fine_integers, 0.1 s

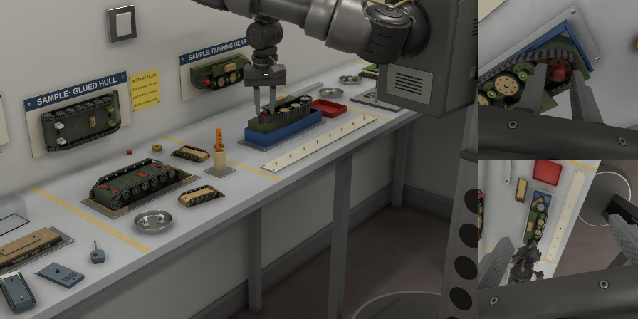R 457 -77 507, 0 0 -100, -79 -61 0, 110. L 459 230 99, 0 0 -100, 62 79 0, 28. Base. Camera -720 1329 694, 69 -59 -42, -65 -76 -2
45682,-7678,50719,-28200,13835,-47,11000,45890,22953,9881,-10256,-29687,25,2767,0,0,0

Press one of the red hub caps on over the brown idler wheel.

45682,-7710,50705,-28199,13834,-48,11000,45875,22944,9869,-10232,-29694,23,2767,14,0,-2
